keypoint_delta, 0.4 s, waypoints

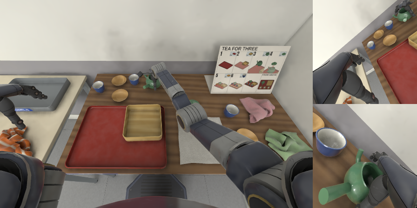R -22 593 620, -2 100 8, -18 -8 98, 96, tips 15 -36 106, 21 130 107, 4 130 108, -13 131 105, -30 123 86. L -417 335 213, 0 100 0, 0 0 -100, 96, tips 15 12 123, 21 -106 124, 4 -106 125, -13 -107 122, -28 -104 102. Base. Head 0 54. Camera 634, 0 82 58, 100 0 0

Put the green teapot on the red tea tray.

R500503499t499500500i500500500m500500501r500500500l499502497 L501503499499499501499499501 B501500500 E500502
